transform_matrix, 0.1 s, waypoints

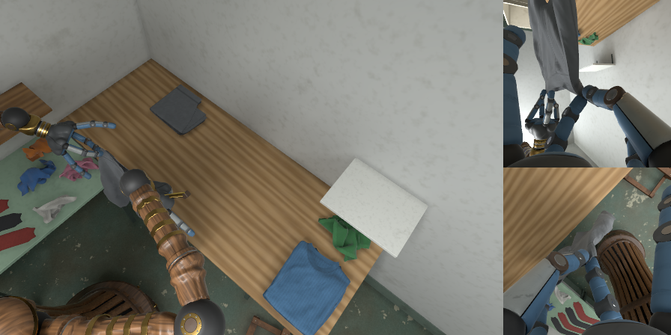R 562 -169 1384, 17 0 -98, -98 -1 -17, 0, tips 0 -9 181, 129 0 171, 1 7 182, -115 0 177. L 563 190 1386, 47 -71 -53, 48 70 -53, 0, tips 0 3 178, 116 0 177, -2 -15 176, -116 0 177. Base. Camera 364 -648 2520, 41 28 -87, 64 -76 6
right matrix: 0.005 -0.985 0.173 0.562 -1.000 -0.006 -0.001 -0.169 0.002 -0.173 -0.985 1.384; gripper: 0.000; thumb: 0.000 -0.009 0.181; index: 0.129 0.000 0.171; middle: 0.001 0.007 0.182; ring: -0.115 0.000 0.177
left matrix: -0.745 0.476 0.467 0.563 0.004 0.704 -0.710 0.190 -0.667 -0.527 -0.526 1.386; gripper: 0.000; thumb: 0.000 0.003 0.178; index: 0.116 0.000 0.177; middle: -0.002 -0.015 0.176; ring: -0.116 0.000 0.177
base: 0.000 0.000 0.000

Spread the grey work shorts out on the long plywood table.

right matrix: 0.006 -0.986 0.169 0.564 -1.000 -0.003 0.013 -0.169 -0.012 -0.169 -0.985 1.385; thumb: 0.000 0.026 0.154; index: 0.129 0.000 0.170; middle: 0.000 -0.045 0.140
left matrix: -0.744 0.481 0.465 0.564 0.014 0.706 -0.708 0.190 -0.668 -0.520 -0.532 1.385; thumb: 0.000 -0.026 0.155; middle: 0.000 0.023 0.147; ring: -0.115 0.000 0.177
